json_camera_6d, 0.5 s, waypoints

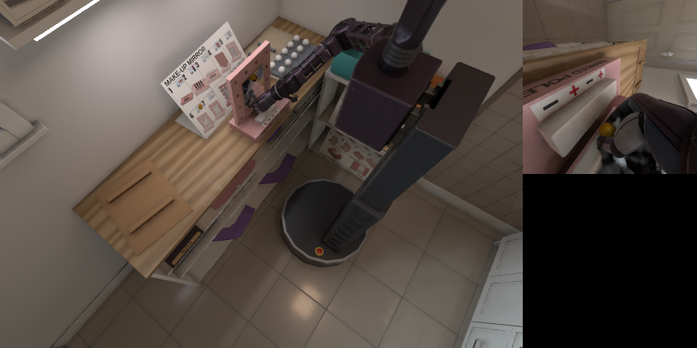R -18 -306 1194, -50 -19 84, -59 79 -17, 8, tips 13 24 104, 15 54 105, 5 36 58, -8 34 51, -18 34 46. Base. Camera 1817, -4 -43 -90
{"arm": {"position": [-0.018, -0.306, 1.194], "rotation": [0.637, 0.578, 0.510, -0.586, 0.793, -0.167], "gripper": 0.008, "thumb": [0.013, 0.024, 0.104], "index": [0.015, 0.054, 0.105], "middle": [0.005, 0.036, 0.058], "ring": [-0.008, 0.034, 0.051], "little": [-0.018, 0.034, 0.046]}, "base": [0.000, 0.000, 0.000]}

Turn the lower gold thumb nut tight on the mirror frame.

{"arm": {"position": [-0.015, -0.307, 1.194], "rotation": [0.344, 0.896, 0.281, -0.544, 0.434, -0.718], "gripper": 0.000, "thumb": [0.014, 0.024, 0.104], "index": [0.014, 0.052, 0.105], "middle": [0.005, 0.037, 0.056], "ring": [-0.008, 0.034, 0.051], "little": [-0.018, 0.034, 0.046]}, "base": [0.000, 0.000, 0.000]}
